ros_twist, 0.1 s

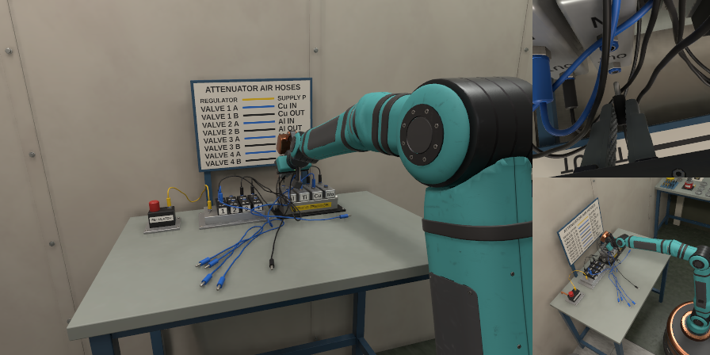R 920 -51 133, 85 2 -53, -3 100 -1, 11. Camera -80 308 380, 93 -27 -24, -29 -96 -4

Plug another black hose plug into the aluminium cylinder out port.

twist: {linear: {x: 0.000, y: 0.000, z: 0.000}, angular: {x: 0.00, y: 0.00, z: 0.00}}
gripper: {position: 0.000}
